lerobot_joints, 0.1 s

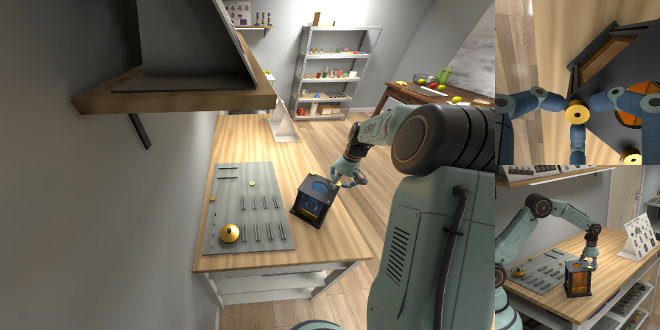R joints 24 31 88 3 57 -89, 500 -220 174, 0 0 -100, 45 89 0, 31, tips 0 -24 132, 21 12 133, -20 12 132. Torso joints 312. Base. Head -5 41. Camera 53 203 712, 75 -6 -66, -8 -100 0
{"j1.pos": 23.8, "j2.pos": 30.8, "j3.pos": 87.8, "j4.pos": 2.6, "j5.pos": 57.2, "j6.pos": -88.7, "grip.pos": 22, "thumb_x.pos": 0.0, "thumb_y.pos": -23.7, "thumb_z.pos": 132.3, "index_x.pos": 20.8, "index_y.pos": 11.7, "index_z.pos": 132.8, "middle_x.pos": -20.1, "middle_y.pos": 12.1, "middle_z.pos": 132.4, "t1.pos": 311.7, "forward.pos": 0.0, "left.pos": 0.0, "turn_left.pos": 0.0, "pan.pos": -4.5, "tilt.pos": 41.4}

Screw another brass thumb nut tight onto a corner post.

{"j1.pos": 23.8, "j2.pos": 30.8, "j3.pos": 87.6, "j4.pos": 2.3, "j5.pos": 57.4, "j6.pos": -118.4, "grip.pos": 22, "thumb_x.pos": 0.0, "thumb_y.pos": -23.6, "thumb_z.pos": 132.3, "index_x.pos": 20.8, "index_y.pos": 11.6, "index_z.pos": 132.8, "middle_x.pos": -19.9, "middle_y.pos": 12.1, "middle_z.pos": 132.6, "t1.pos": 311.7, "forward.pos": 0.1, "left.pos": 0.0, "turn_left.pos": 0.0, "pan.pos": -4.5, "tilt.pos": 41.4}
